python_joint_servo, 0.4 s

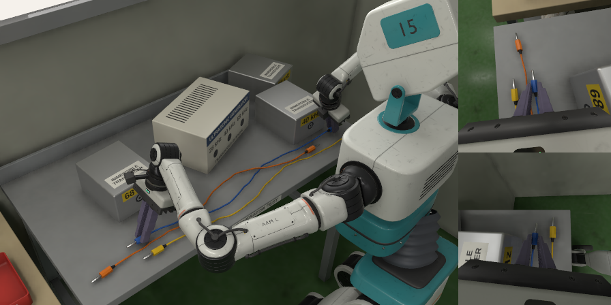R joints 117 32 -119 122 -88 92 4, 392 -231 885, 13 -44 -89, -97 13 -21, 16. L joints 67 71 -60 94 -119 104 -77, 457 539 876, 4 38 -93, 100 -7 1, 15. Torso joints 286. Base. Camera -346 981 1919, 55 -53 -64, -69 -72 0
right.servo_j([2.045, 0.551, -2.073, 2.123, -1.531, 1.610, 0.065])
right.gripper.move(0.016)
left.servo_j([1.167, 1.234, -1.045, 1.639, -2.079, 1.811, -1.351])
left.gripper.move(0.015)
torso.move(0.286)
base.move(0.000, 0.000, 0.000)

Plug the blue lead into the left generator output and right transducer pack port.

right.servo_j([2.127, 0.752, -2.098, 2.260, -1.633, 1.608, -0.201])
right.gripper.move(0.000)
left.servo_j([1.186, 1.205, -1.026, 1.805, -2.044, 1.834, -1.365])
left.gripper.move(0.000)
